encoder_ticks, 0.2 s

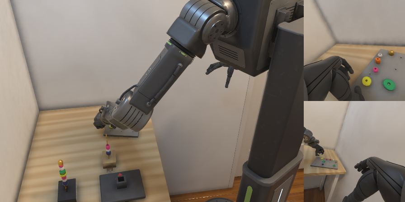R joints -46 14 4 131 61 -38 -32, 280 -142 206, 19 47 -86, 91 25 34, 81, tips 13 -10 103, 18 89 104, 3 90 105, -11 90 102, -24 88 86. L joints 12 39 -43 71 14 -21 73, 493 285 37, 13 -35 -93, -93 -36 0, 21, tips 13 -16 91, 14 -63 92, 5 -37 63, -8 -34 56, -18 -33 50. Torso joints 903. Base. Camera -451 785 882, 65 -51 -57, -62 -78 -1
1524,2204,2093,3537,2736,1620,1686,81,13,-10,103,18,89,104,3,90,105,-11,90,102,-24,88,86,2183,2493,1555,2858,2208,1810,2874,21,13,-16,91,14,-63,92,5,-37,63,-8,-34,56,-18,-33,50,903,0,0,2048

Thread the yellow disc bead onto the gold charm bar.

1524,2204,2093,3537,2736,1619,1687,81,13,-10,103,18,89,104,3,90,105,-11,90,102,-24,88,86,2190,2467,1556,2836,2194,1810,2872,21,14,-16,90,14,-63,92,6,-37,62,-8,-34,56,-18,-33,50,903,0,0,2048
